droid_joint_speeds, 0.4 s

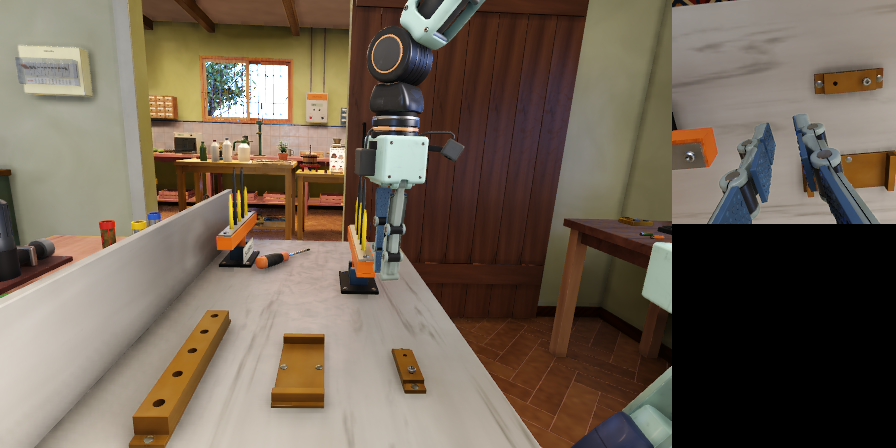R joints -16 27 -34 115 21 44 130, 454 -90 122, 0 0 -100, -34 94 0, 22. Torso joints 346. Base. Camera 457 424 293, 14 -97 -22, -99 -15 3

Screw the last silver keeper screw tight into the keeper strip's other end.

[-0.07, -0.10, 0.44, 0.37, -0.19, -0.40, -0.99, 0.84, 0.000, 0.000, 0.000, 0.000]
